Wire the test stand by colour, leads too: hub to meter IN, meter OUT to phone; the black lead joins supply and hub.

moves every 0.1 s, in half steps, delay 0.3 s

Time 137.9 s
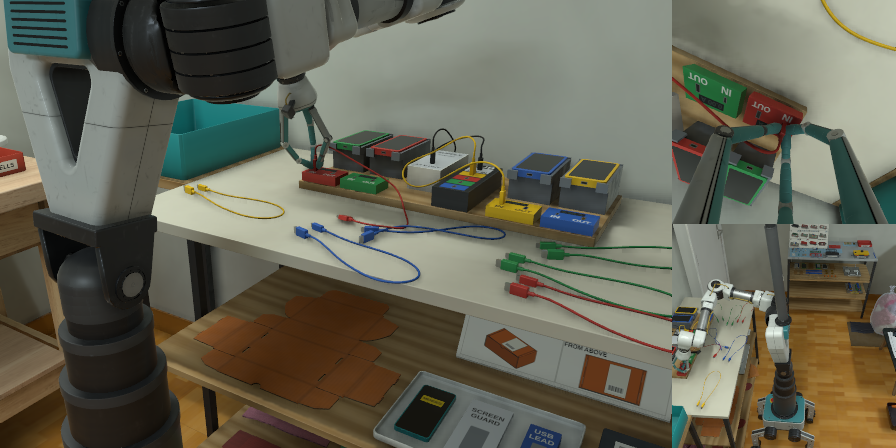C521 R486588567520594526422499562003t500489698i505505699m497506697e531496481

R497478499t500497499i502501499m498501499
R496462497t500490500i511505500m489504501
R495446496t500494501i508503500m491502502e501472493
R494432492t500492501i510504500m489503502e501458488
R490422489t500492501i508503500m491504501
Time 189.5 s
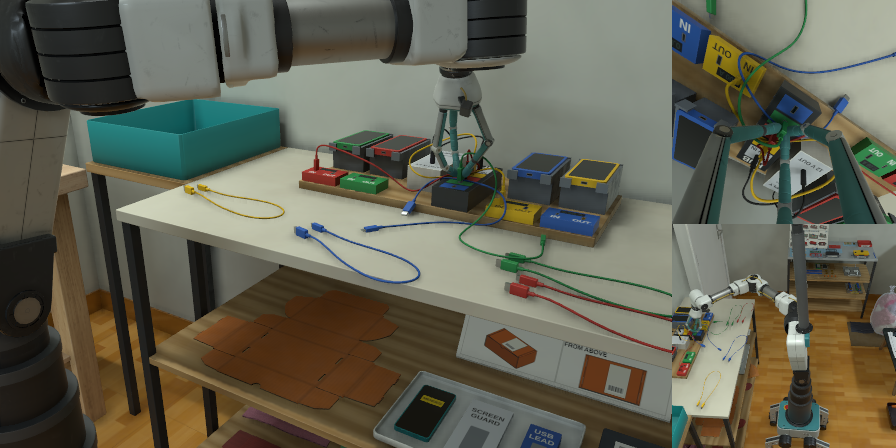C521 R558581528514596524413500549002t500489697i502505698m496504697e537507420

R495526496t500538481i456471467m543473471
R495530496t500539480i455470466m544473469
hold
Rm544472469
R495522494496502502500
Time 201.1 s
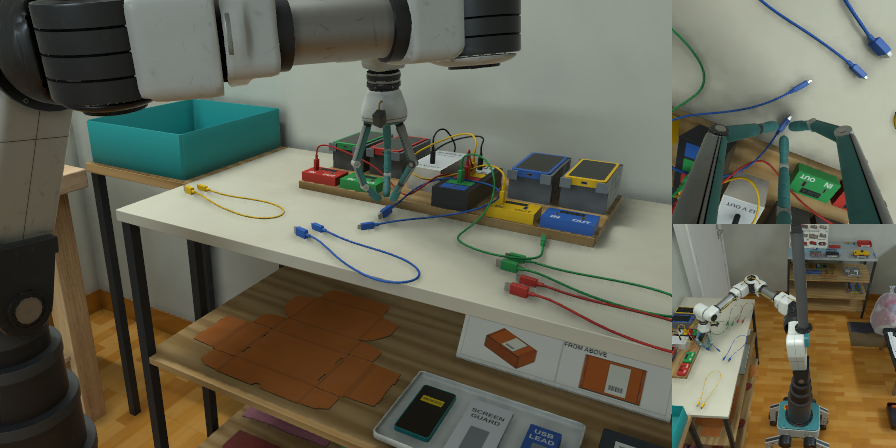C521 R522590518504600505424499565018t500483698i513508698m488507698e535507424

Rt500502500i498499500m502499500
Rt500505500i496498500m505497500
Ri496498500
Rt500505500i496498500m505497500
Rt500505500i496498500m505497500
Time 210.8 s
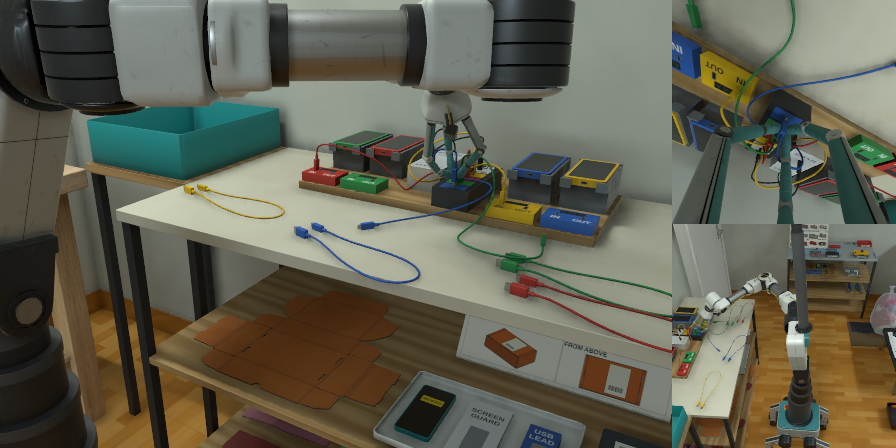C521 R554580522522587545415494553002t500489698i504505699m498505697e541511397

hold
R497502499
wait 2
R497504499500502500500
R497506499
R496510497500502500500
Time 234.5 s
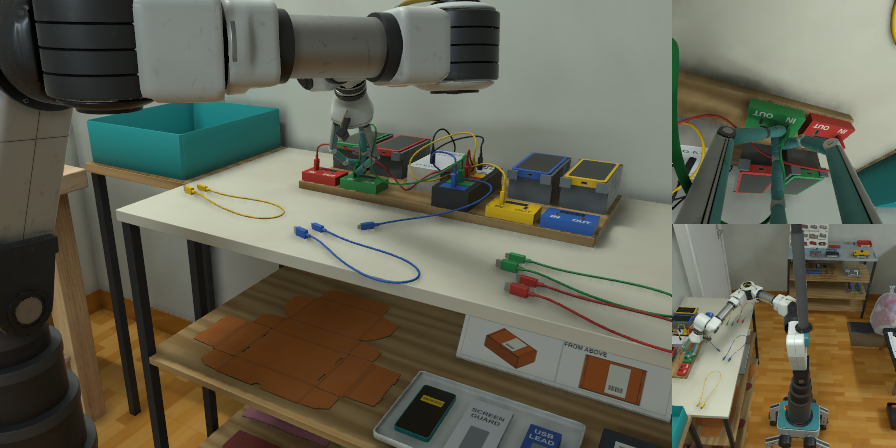C521 R509587551508588547427473563010t500497695i482507690m493490697e533514431

R497494499i501484498m526500489
R499502498t500514494i501483498
R499508498t500514494i502484499m525501489
R497508499
R497506499t500506498i505488501m516504495
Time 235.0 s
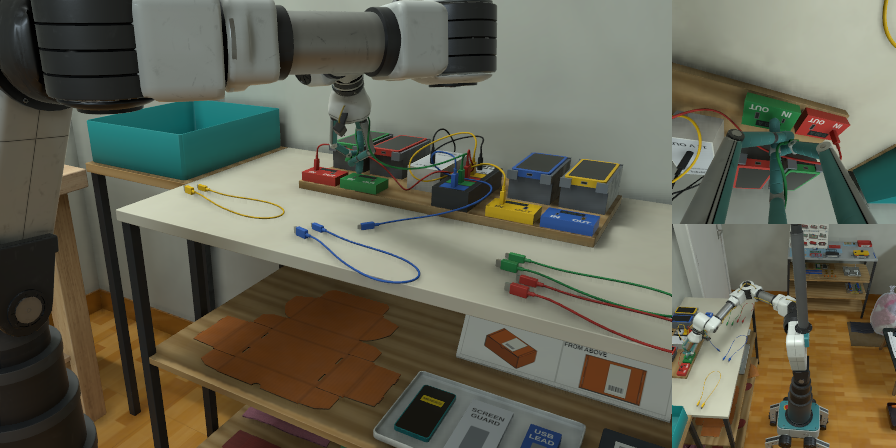C521 R508585553507588547427473562034t500513690i467499681m511478688e532513432

Rt500499502i512492506m507509501
Rt500493505i519496510m500513505
hold
Rt500495504i517495508
Rt500499501i512493505m506509500
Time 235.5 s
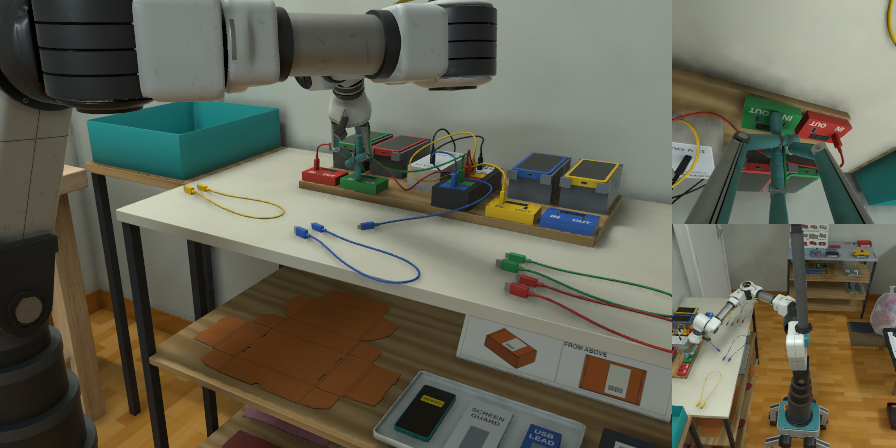C521 R508587552507588547427473562042t500520689i466495682m518477687e532514432

Rt500502499i508491502m510506497
Rt500504498i506489500m511505496
Rt500501500i509491503m507508499
Rt500504498i506489500m510506497
Rt500502498i508490501m508507498
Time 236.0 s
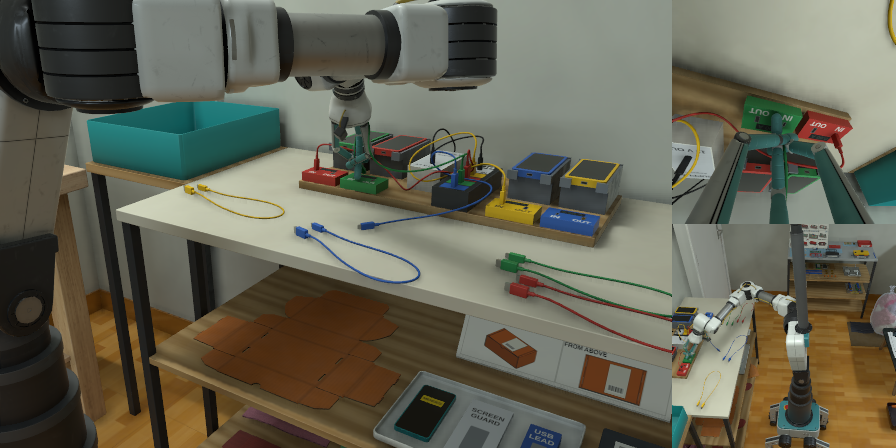C521 R508587552507588547427473562039t500518691i468496685m517479688e532514432

Rt500496502i515494506m501511503
hold
R497492499t500500501i512493505m504509501
R497478499t500503498i508491501m509506497
R496466497497500499500t500504498i506490500m511505496
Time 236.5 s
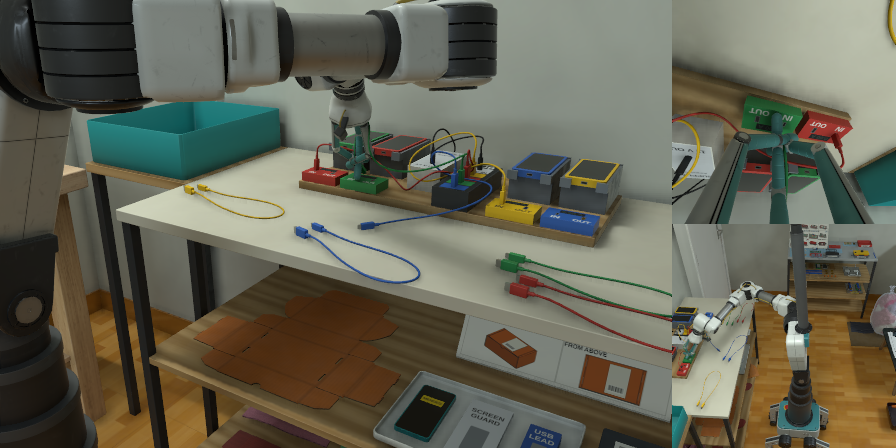C521 R508587552507588547427473562039t500518691i468495685m517479688e532514432

R495460494491500500500
R494466489485500501500t500504498
R494474488479500502500t500502499i508491502m508506498
R494482485472500503500
R494488485471500504500t500504498i506489501m510505497
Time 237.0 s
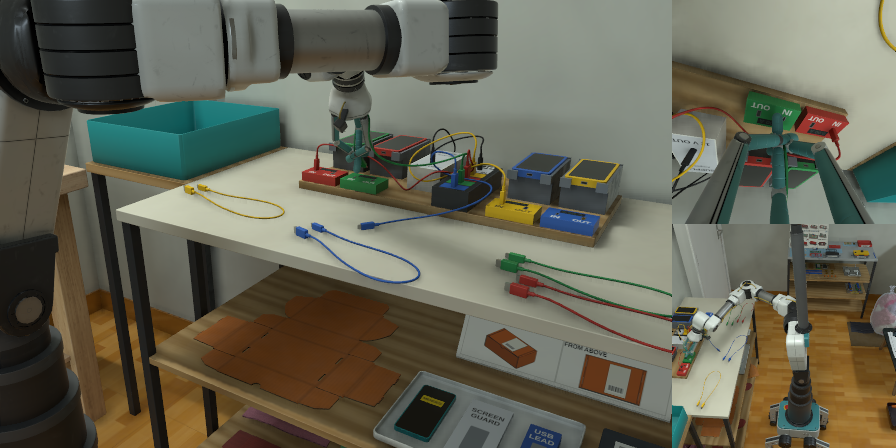C521 R508583552507589546427474563039t500518691i468496685m518479688e532511432

R492488484471500504500i506489500m511505496
R493490483471500504500t500505497i505489499m511504495e477476537
R493488483472500503500
R493490483472500503500i505489500m512504495
R493490483471500504500t500505497i504489500
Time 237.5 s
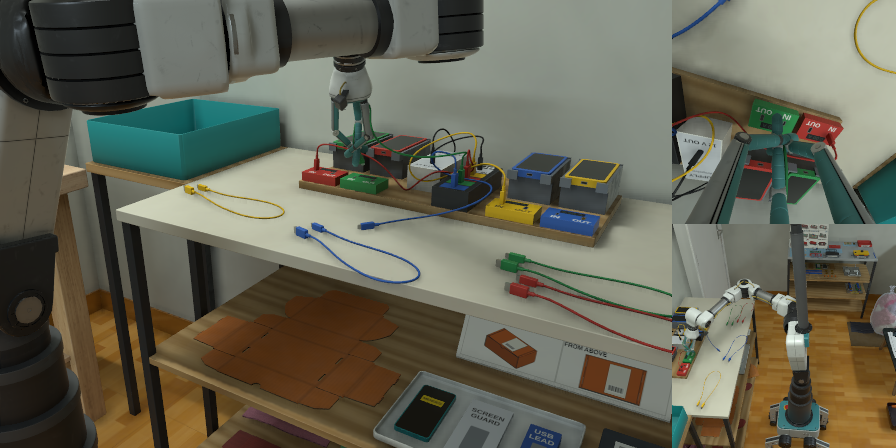C521 R507580548504596528427484567039t500518691i468495685m517479688e529506439

R493490486471500504500t500506497m513503495
R494492488476500501500i503488498m514503494
R494494492485500501500t500507496
Rt500503499i508490502m508506498
hold
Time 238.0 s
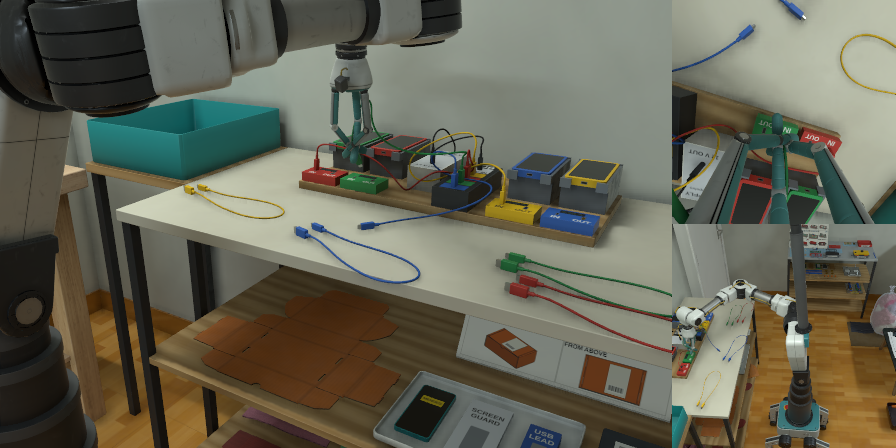C521 R506578543500600505428497569040t500519691i468495684m518479688e522501449

hold
Ri507490501m509505497
Rt500503498m510505497
Rt500504497i506489500m511505496
Ri505489500m511504495
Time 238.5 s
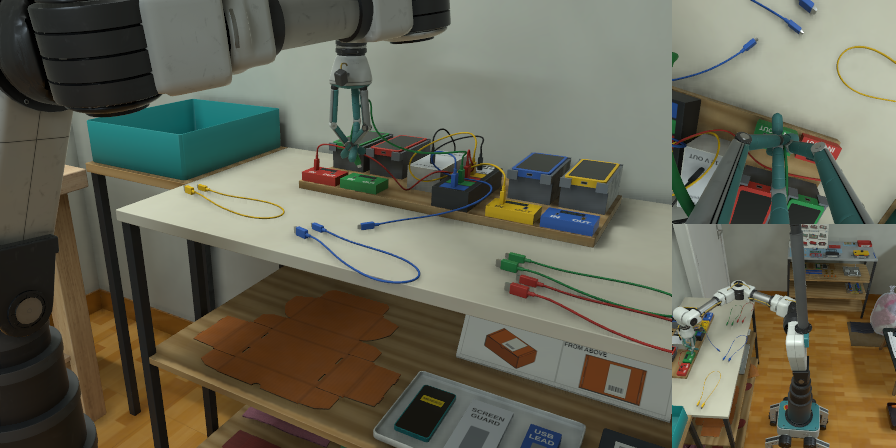C521 R505578542500600500428500569040t500519691i468495685m517479688e521501450

Rt500505497m512504495
Ri505489500
Ri504488499m512504495
Rt500506497m513504495
Rt500507496i503488498m513503494
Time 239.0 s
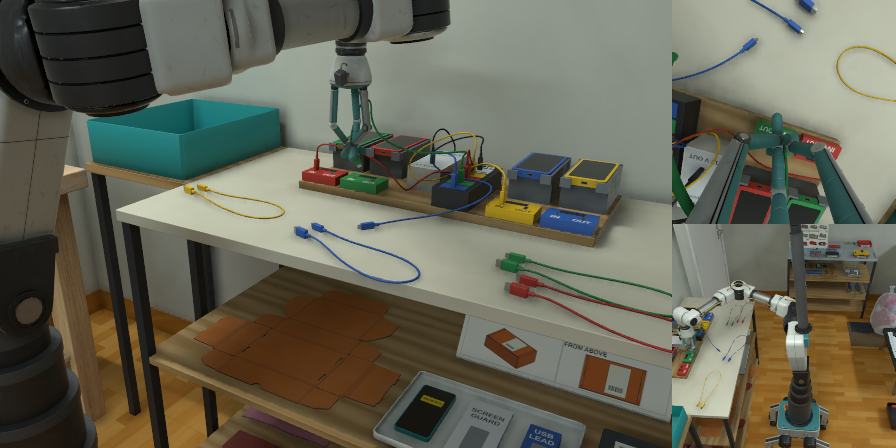C521 R505578542500600500428500569040t500519691i467495684m518479687e521501450

hold
R497498495500512500500
R495498491500528500500i503488499
R494498489500540500500m513503494
R494498488500544500500t500507496i502487498m514503494e503492494
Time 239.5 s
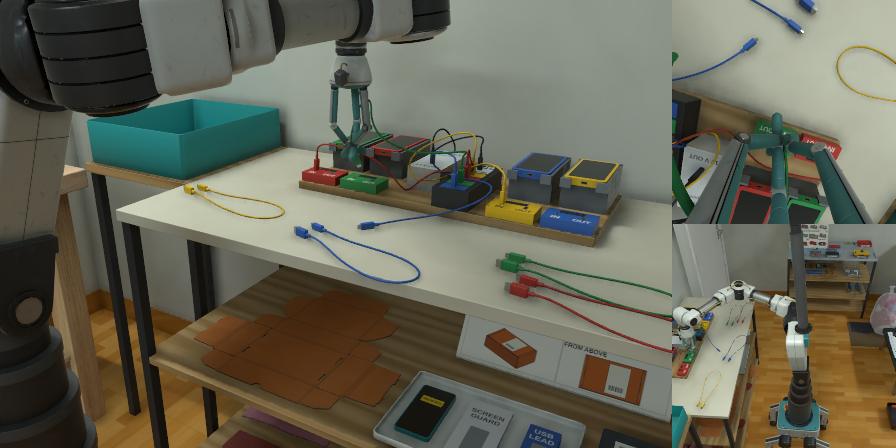C521 R505578541500600500429500570041t500519690i467495684m518479687e521501450

R494498488500546500500m515503493e504492491
R495496487500548500500t500508496i501486497m515502493
R494498485500548500500t500509495i500486496m516502492
R495498487499546498500
R494498488499546498500t500510494i499485495m517501491
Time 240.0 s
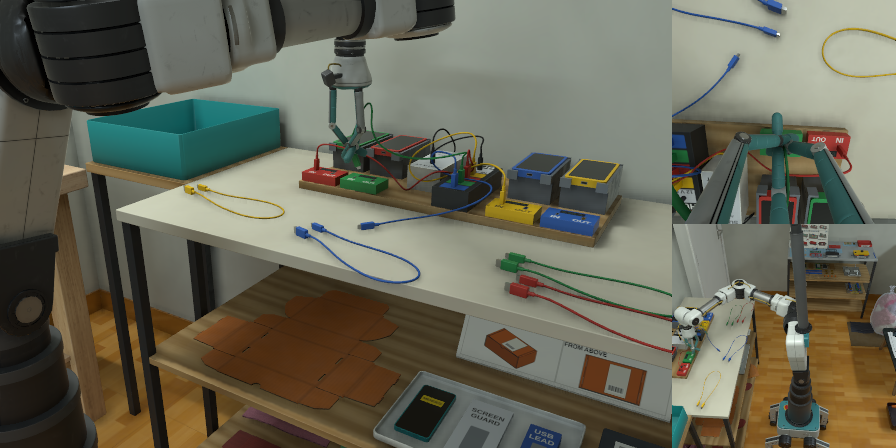C521 R505578539500600500452500588041t500519690i467495684m518478687e522500449

R494496488500546500500
R494498488500546500500t500511494i499485495m518501491
R495498487500546500500
R494500488500546500500e505496493
R494500488500548500500e505496493
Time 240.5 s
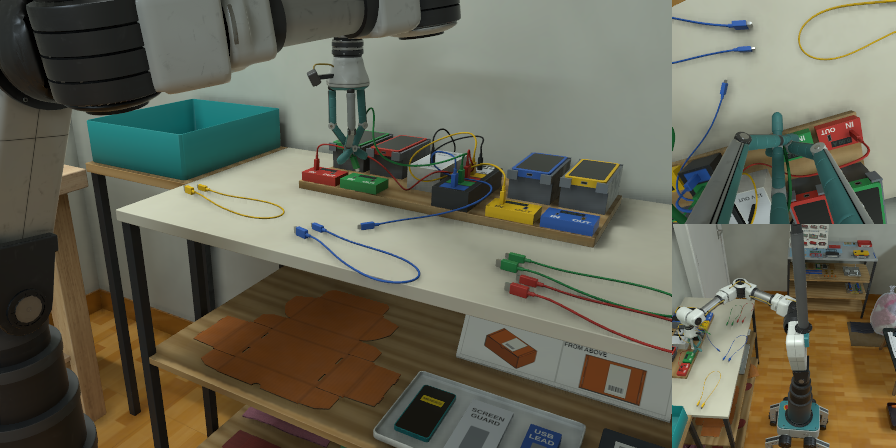C521 R504578537500600500486500599042t500519690i466495683m519478687e523500447

R494500488500548500500e505498493
R494502488500546500500e505500493
R494504489500546500500e503498494
R494506489500546500500
R494506489500546500500
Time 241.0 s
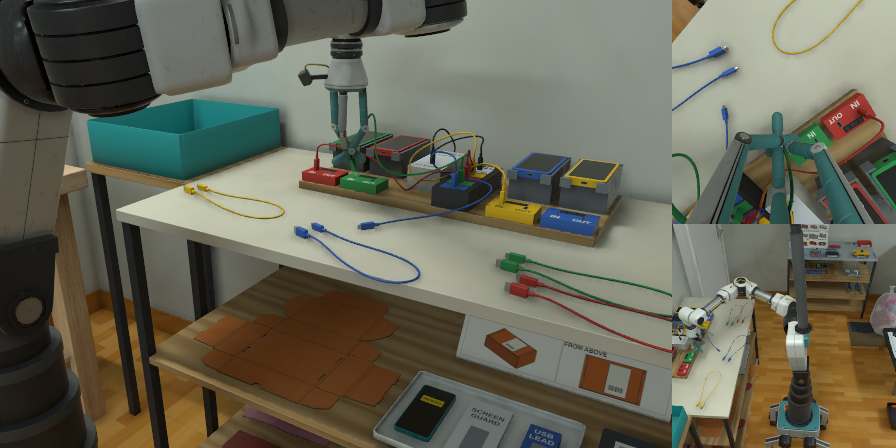C521 R503579534500600500526500597043t500520690i466495683m519478687e525499444

R494506489500546500500
R495506491500546500500
R495506491500548500500
R494506489500548500500
R494506489500546500500
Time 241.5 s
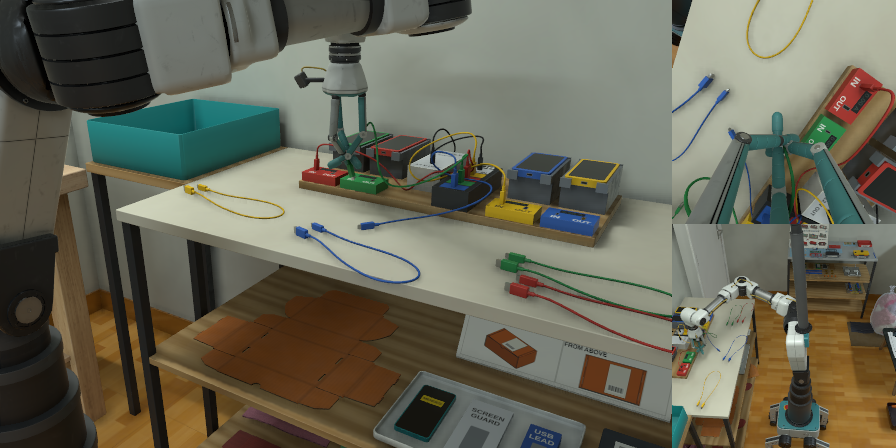C521 R502580532500600500555500584043t500520690i466495683m519478687e526498443

R493508490502546499500t500509495i501486497m516502492
R493508490502546499500t500502499i508490502m508506498e503498496
R494508489500546500500t500495503i517495508m499511504
R496506488500546500500
R495506491500546500500
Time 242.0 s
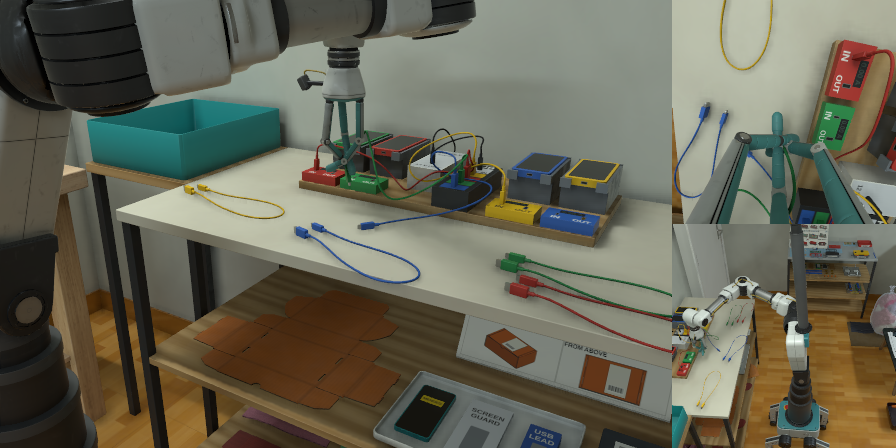C521 R502582530500600500581500559042t500520690i466495683m519478687e527499442

R495506491500548500500
R495508491500548500500
R495510491500546500500
R496514493500546500500e502504499
R495520494500546500500e500502500
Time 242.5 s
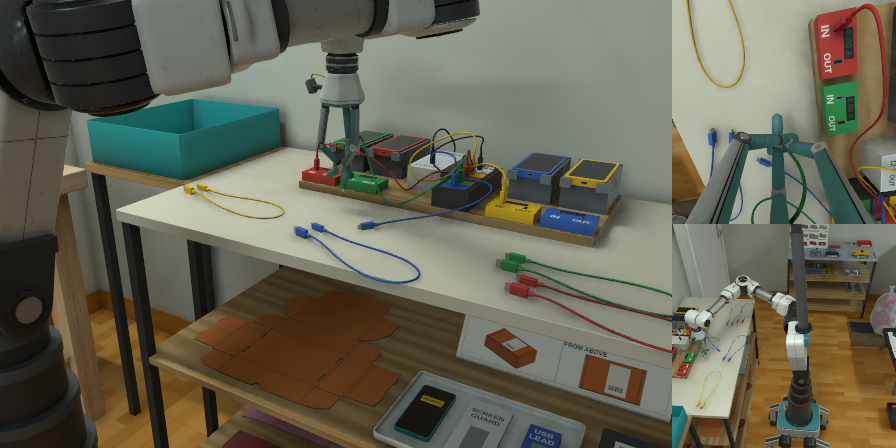C521 R501585528500600500596500526038t500518691i468496685m516480689e527499440

R495526496499540498500e499508503
R496532497500530500500
R497536499500518500500
R498536501500510500500
R498526501
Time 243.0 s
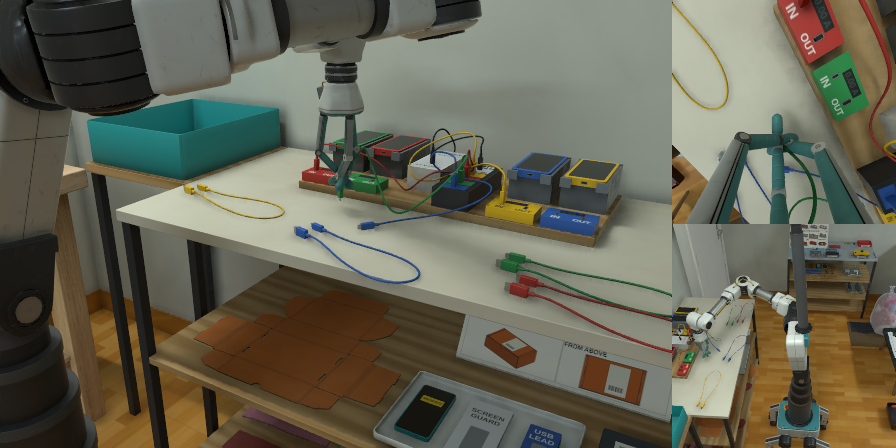C521 R501590527500600500600500491038t500518691i468496685m516480689e528500440

R497512499
hold
Rt500499501i511492504m506508500
Rt500502499i508490502m509506497
Rt500505497i504488499m513504494
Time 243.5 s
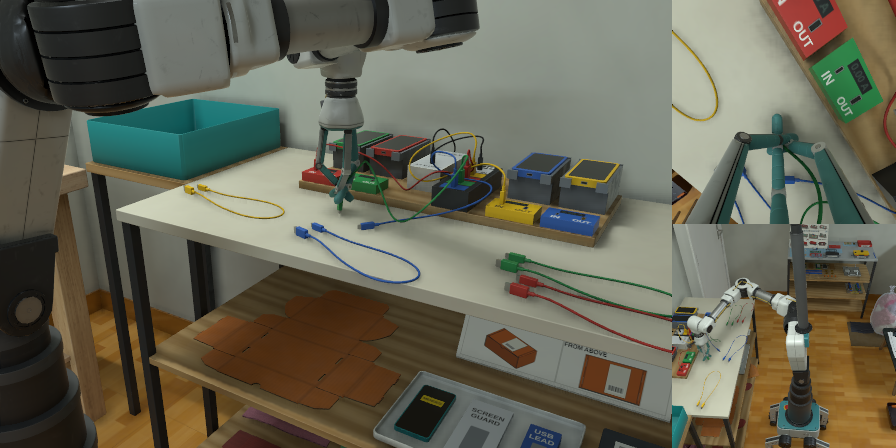C521 R501595527500600500599500487038t500518691i468496685m516479689e528503441

Rt500508495i501486496m516502492
Rt500510494i498485494m518500490
Ri499485495
Rt500502499i508490502m509506498
Rt500495503i517495508m500511504
R496498500m500511504
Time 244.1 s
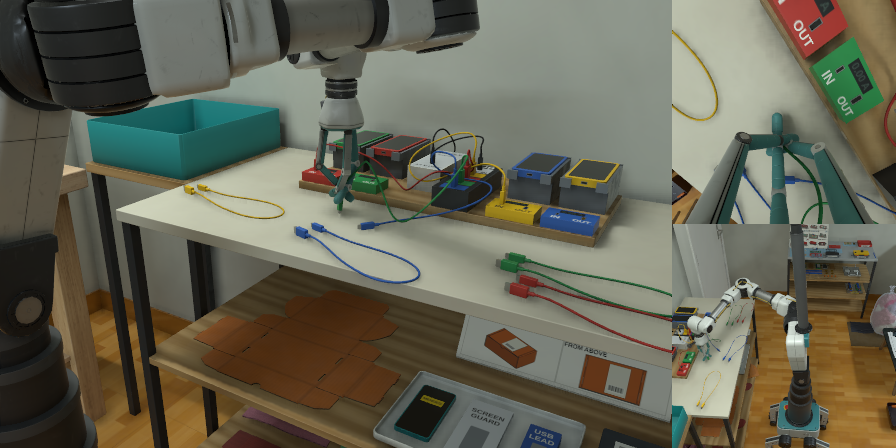C521 R501595527500600500599500487042t500520690i467495684m519478687e528503441

Rt500498501i513493505m504509500
R496500500t500502499i508491502m509506497
Rt500499500i507498503m504503498
Rt500484504i522507509m488512505
Rt500466508i542520514m467525511
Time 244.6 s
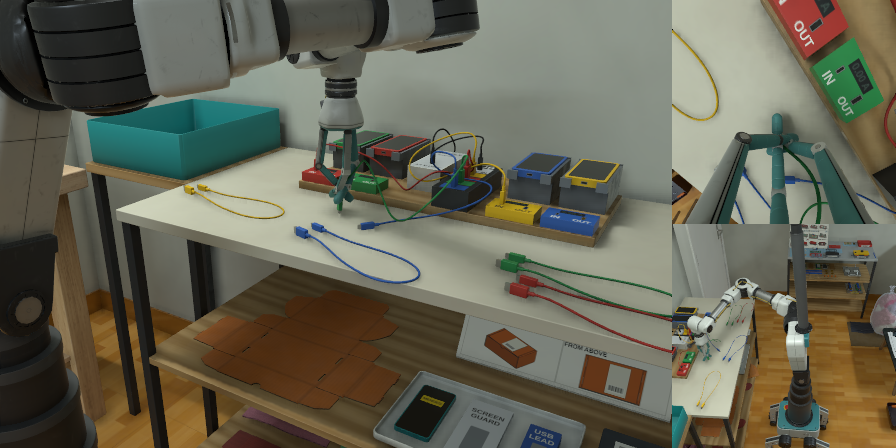C521 R501595527500600500599500487039t500519691i468496685m517479689e528503441

Rt500457509i549523515m457531512
Rt500458506i550520511m465530508
Rt500471504i528503502
R497496499t500494500i511496500m495512501
Rt500502500i500494500m502505500
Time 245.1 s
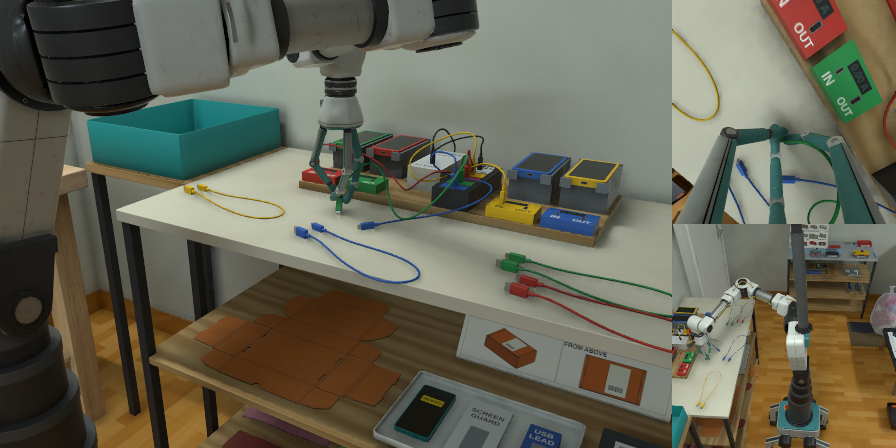C521 R501595527500600500599500487020t500486698i510516699m485495696e527503441

Rm503502500
hold
Rm501499500
hold
hold
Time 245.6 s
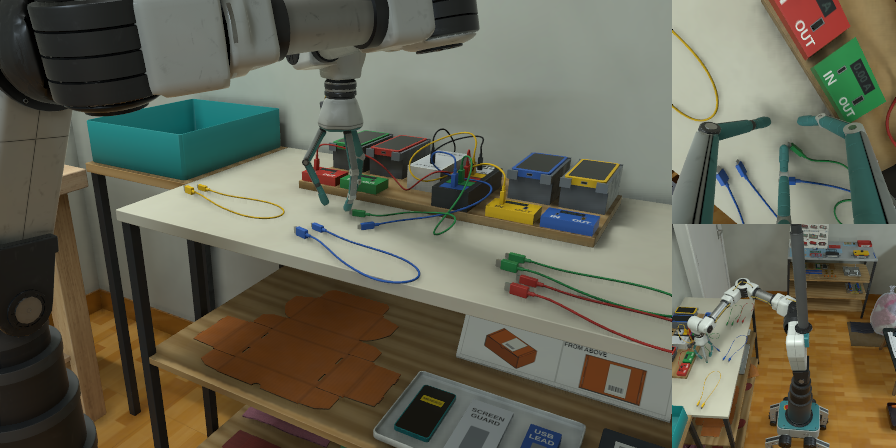C521 R501595527500600500599500487046t500471699i525514700m475515699e528503441

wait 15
R501472497500478500500t500504500i496498500m504498500
R506450495500454500500t500509500i491495500m508495500
R516442492500432500500t500504499i494497499m505497499e507476483
R525454487500418500500t500514496i482490494m518490494e509482479
R533466485500410500500t500503500i498499500m502499500e512490476
R535474481500408500500t500506499i492496498m508496498e514498475
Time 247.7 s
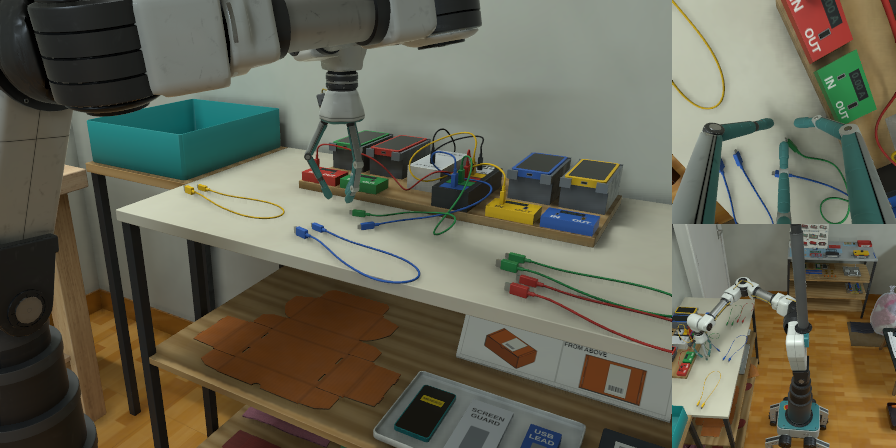C521 R501591526500600500600500503033t500477699i519511699m480511699e528502440

R535478481499408498500t500515495i481489492m519489493e514502475
R534480482499408498500t500498502i504503502m496502502e511500478
R528488485499412498500
R525496487500420500500
R516512492500434500500
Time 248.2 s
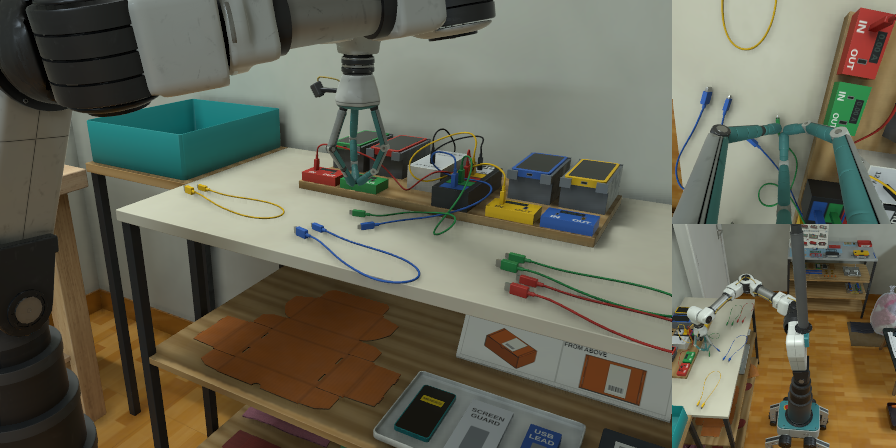C521 R509584523500600500576500565000t500492695i504501694m495501695e531499434

R507520496500450500500
R501518497500470500500i501500500
hold
hold
hold
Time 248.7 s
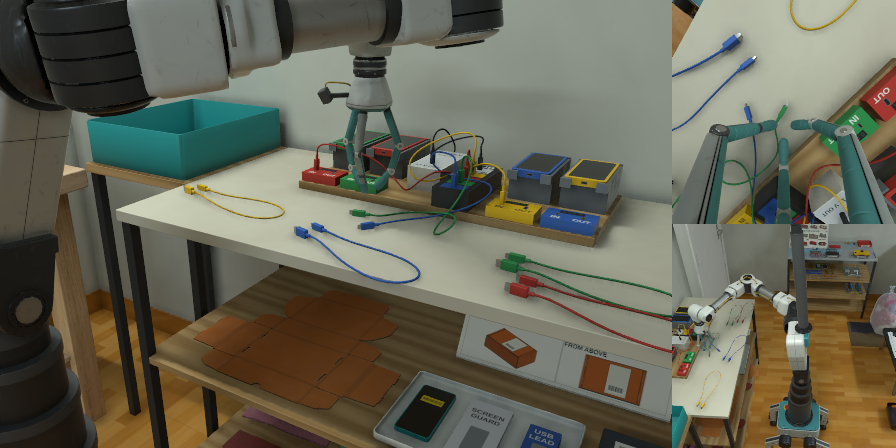C521 R513586521500600500531500595024t500481700i516510700m484509699e532502431

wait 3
R484522499499502498500
R472548499499506498500
R471562497e496526513
R480556497500504500500
R490534498
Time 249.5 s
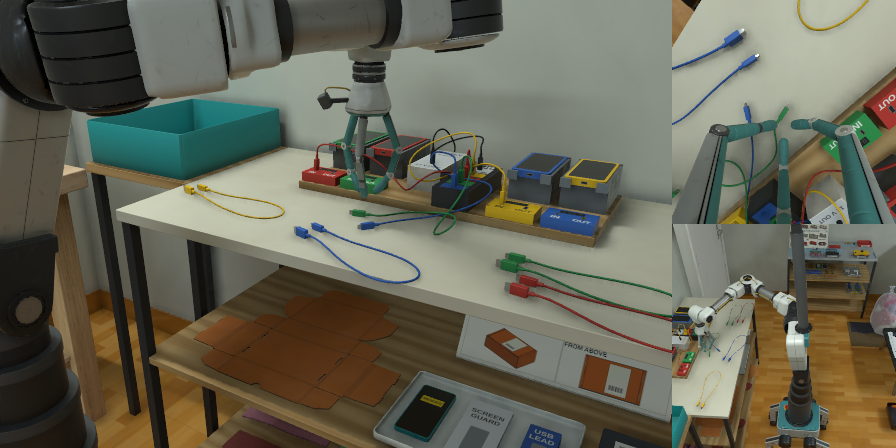C521 R512590520500600500531500595025t500481700i516509700m484509699e532504432

R495516498500502500500
hold
R497498499
hold
Rt500506500i496497500m504498500
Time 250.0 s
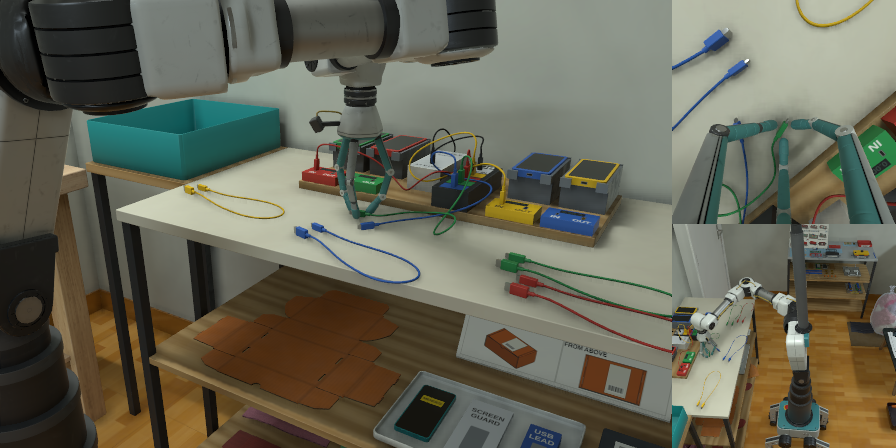C521 R510598520500600500533500594025t500481700i516509700m484509699e532507433

hold
Rt500506500i496498500m504498500
Rt500506500i495498500m504498500
Rt500502500i495498500m504498500
Rt500500499i500499500m504497500
Rm505497500
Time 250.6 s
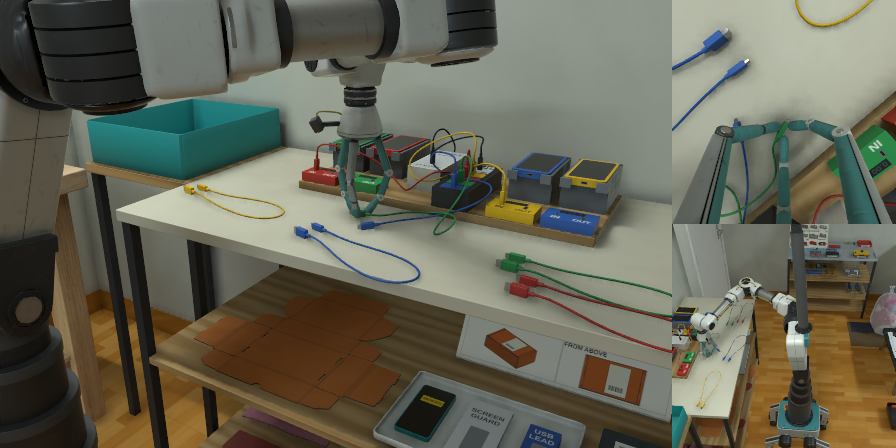C521 R510598520500600500533500594015t500488700i512507700m488507699e532507433

Rt500506498i496497498m503498498
Rt500512497i489494496m506496497
Rt500510497m507495496
Ri493493497m507493496
Ri496493498m506493497
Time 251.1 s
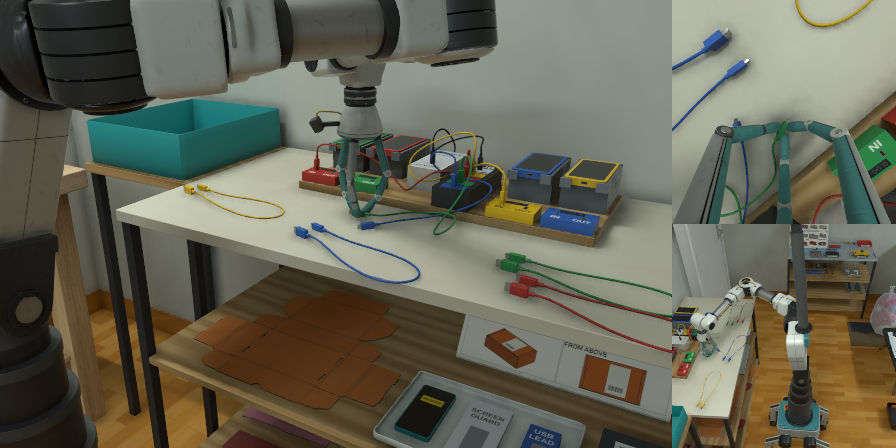C521 R510598520500600500533500594009t500489699i509506699m492506699e532507433

Ri497493498
hold
Ri494494497m505495498
hold
R500480500500494500500t500513496i489491495m510491496
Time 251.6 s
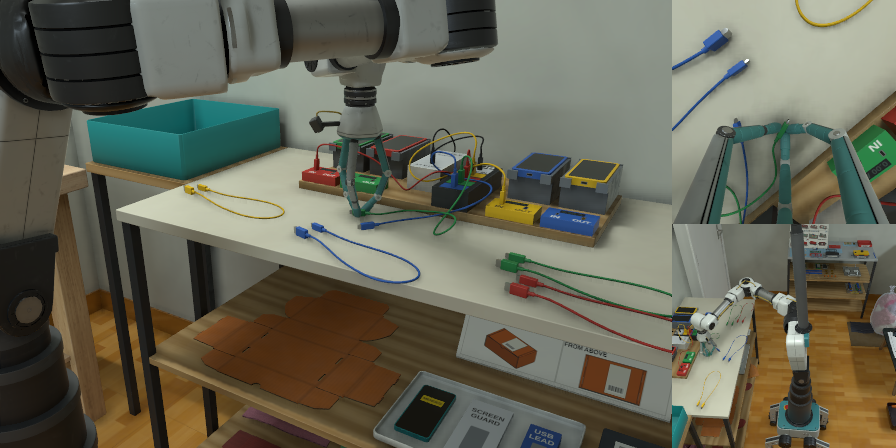C521 R510598520500600500533500594006t500489699i506506699m494506698e532507433

R506446499500484500500t500519493i482487491m517487491
R521414498500466500500i481486491m518487491
R544394497500444500500t500519492i483487491m517487491e505456479
R564392498500428500500
R578396498500420500500
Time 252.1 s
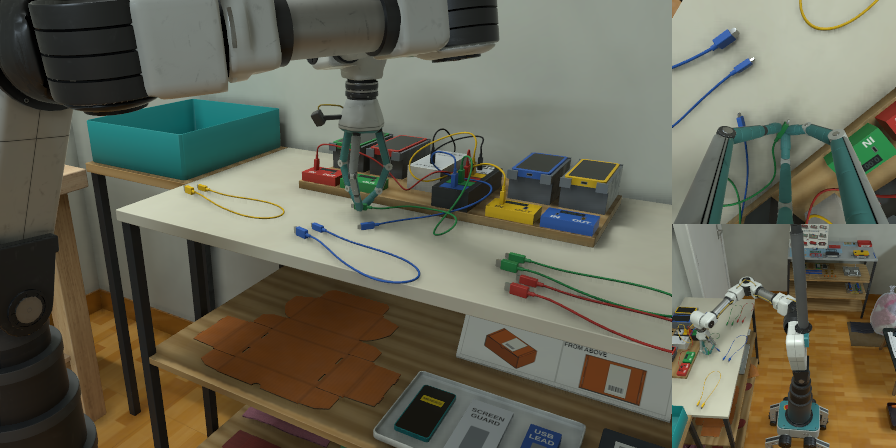C521 R511593520500600500527500596003t500490699i504506698m495506698e532505433

R583408495500416500500
R586414496500414500500
R587438498500414500500i484485491e500486496
R587468498499414498500e499496503
R572514499499422498500
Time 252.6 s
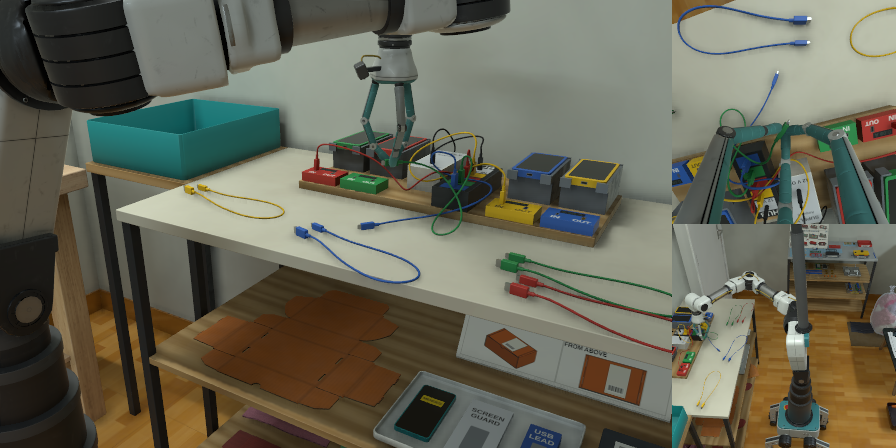C521 R528569519500600500466500594003t500491699i504506698m495506698e533496427

R548562497499432498500
R524584499500448500500
R508580498502464499500
R499556498502478499500
hold
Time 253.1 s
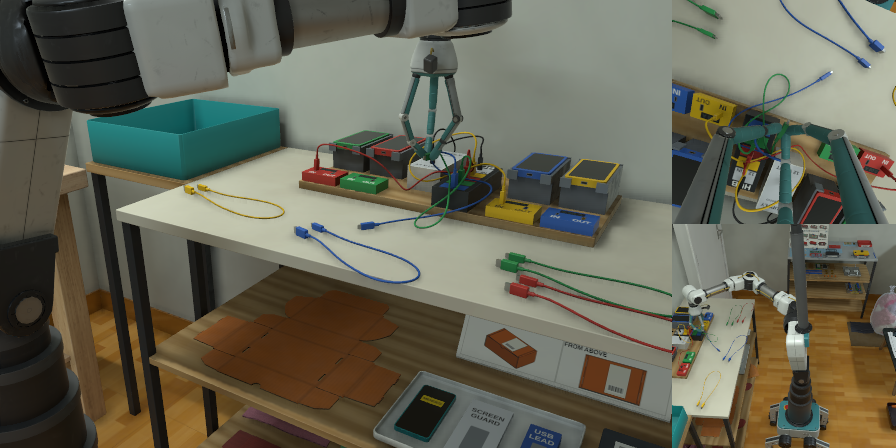C521 R543574519499600500421500562003t500491699i504506698m495506698e534500427

hold
hold
R497498499
hold
Rm516486491
hold
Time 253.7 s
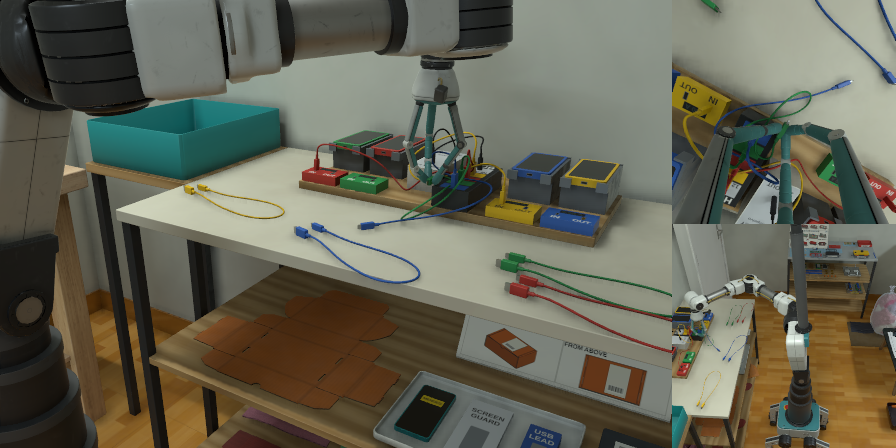C521 R543582519499600500416499554003t500491699i504506698m495506698e534504426

hold
R497508499499496498500
R498520501499494498500t500519493i485484491e497506508
R498528501
R498526501
R498522501i483487491m516487492
R502526504
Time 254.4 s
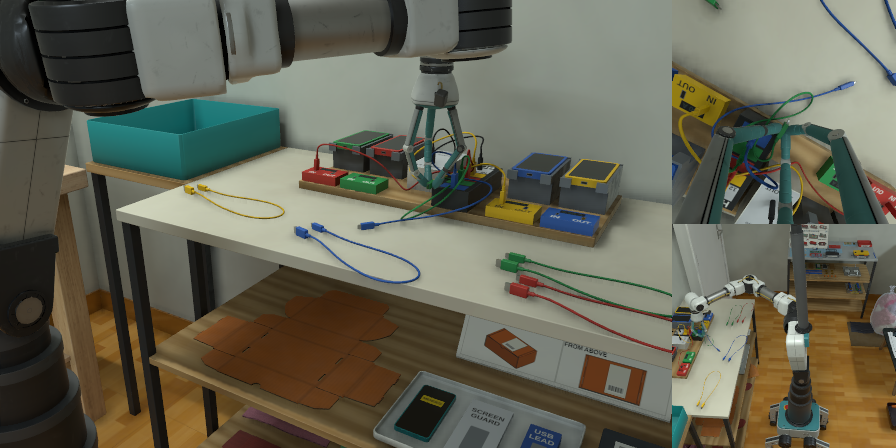C521 R543584519500600500415500552003t500490699i504506698m495506698e534504427

R504528507
R505524509
Rm515487492
R500504504
hold
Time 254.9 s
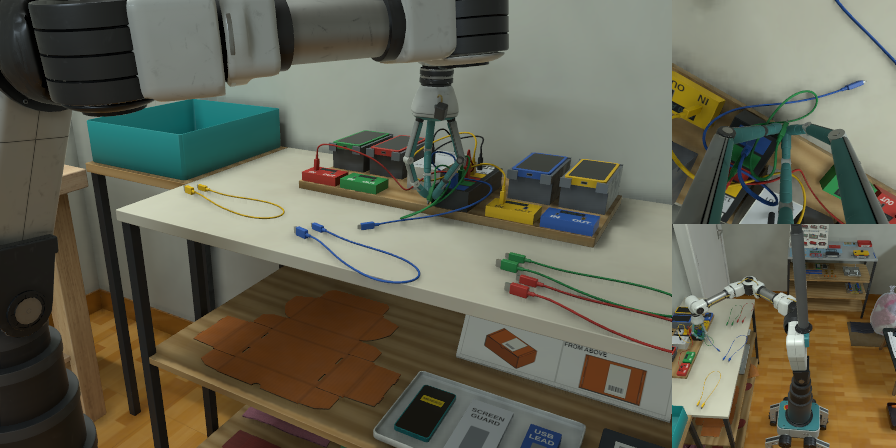C521 R544590520500600500414500552003t500491699i505506698m497506697e534507428

hold
hold
R500496504
hold
R501498506
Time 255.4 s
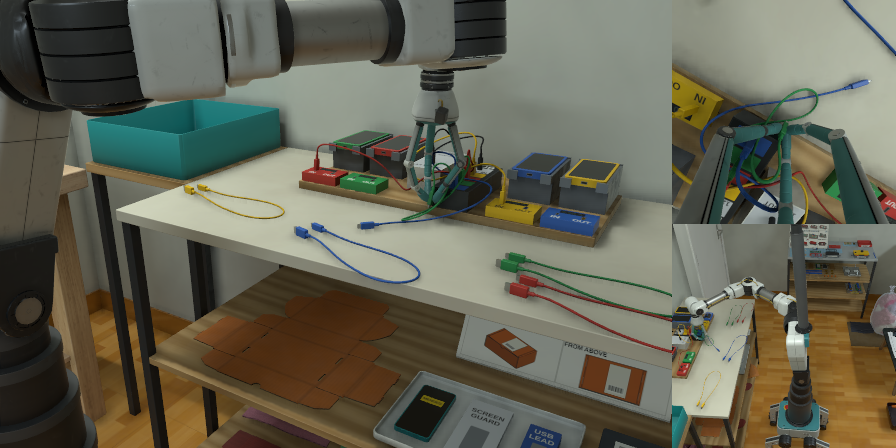C521 R544591520500600500414500552003t500491699i505506698m497506697e534508429

hold
hold
R499496503
hold
hold
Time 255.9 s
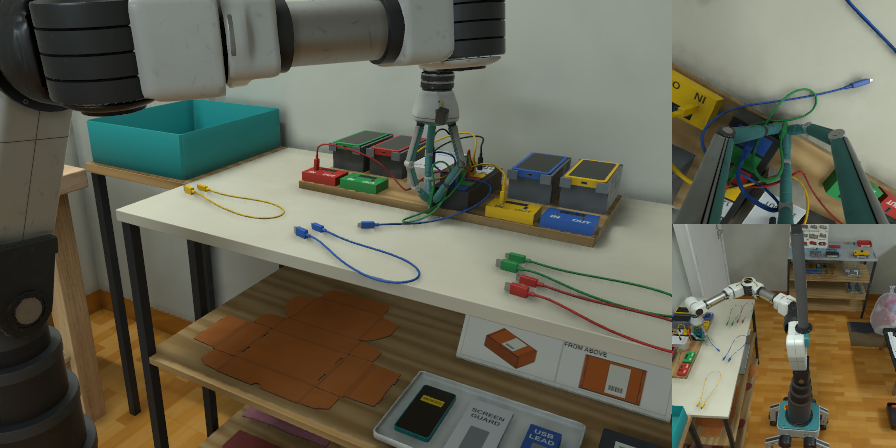C521 R544591520500600500414500552003t500491699i505506698m497506697e533508429

hold
R498496501t500524490i476483486m521484488
Rt500525489i474482485m522483487
Rm523483487
R497494499
R492480493
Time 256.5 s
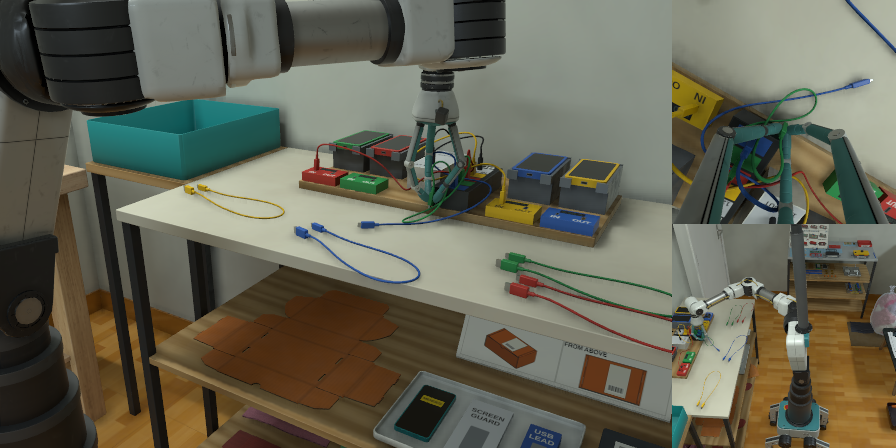C521 R544591520500600500414500552003t500491699i505506698m497506697e534508429

R487462484
R487434484
R491410487e502460486
R493386495502500499500e498450492
R489374501505500497500e496444493
